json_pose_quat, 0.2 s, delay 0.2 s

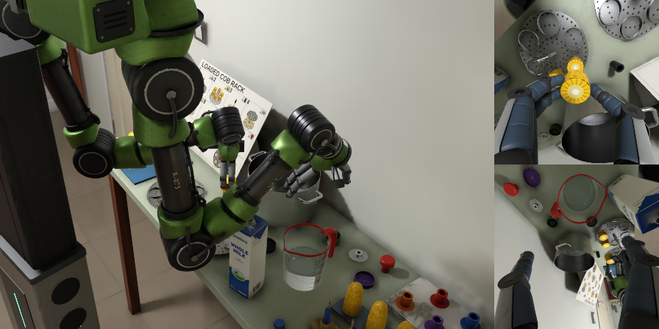R 445 -322 1167, 18 29 -94, -86 50 -1, 126, tips 0 -75 145, 12 74 147, -12 74 147. L 449 -17 1015, 0 0 -100, 75 66 0, 35, tips 0 26 145, 12 -26 146, -12 -26 146. Base. Camera -398 -859 1902, 61 55 -57, 69 -72 3
{"right": {"position": [0.445, -0.322, 1.167], "rotation": [0.155, -0.491, 0.853, 0.083], "gripper": 0.126, "thumb": [0.000, -0.075, 0.145], "index": [0.012, 0.074, 0.147], "middle": [-0.012, 0.074, 0.147]}, "left": {"position": [0.449, -0.017, 1.015], "rotation": [0.002, -0.410, -0.912, -0.001], "gripper": 0.035, "thumb": [0.000, 0.026, 0.145], "index": [0.012, -0.026, 0.146], "middle": [-0.012, -0.026, 0.146]}, "base": [0.000, 0.000, 0.000]}

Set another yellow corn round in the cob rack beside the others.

{"right": {"rotation": [0.155, -0.491, 0.853, 0.084], "thumb": [0.000, -0.076, 0.146]}, "left": {"position": [0.385, -0.089, 0.963], "rotation": [0.003, -0.388, -0.922, 0.002], "gripper": 0.020, "thumb": [0.000, 0.014, 0.142], "index": [0.012, -0.017, 0.144], "middle": [-0.012, -0.015, 0.144]}}
